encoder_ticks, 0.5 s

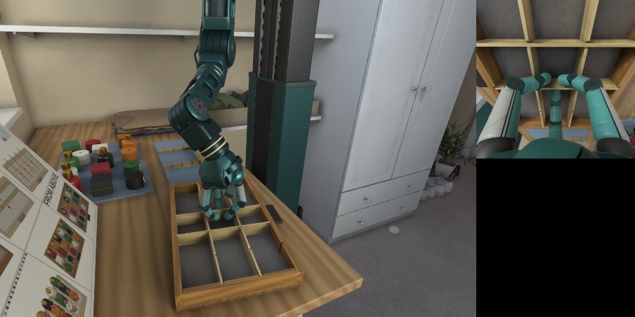R joints -55 2 70 40 -75 84, 189 271 791, -1 -5 -100, 76 -65 3, 16, tips 0 -18 152, 11 6 150, -16 9 152. Torso joints 841. Base. Camera 383 768 1179, -39 -82 -42, -91 42 3
1423,2076,2844,2506,1194,3007,16,0,-18,152,11,6,150,-16,9,152,841,0,0,2048

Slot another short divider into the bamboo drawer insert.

1447,2023,3048,2488,1078,3103,22,0,-18,153,17,10,153,-17,9,152,841,0,0,2048
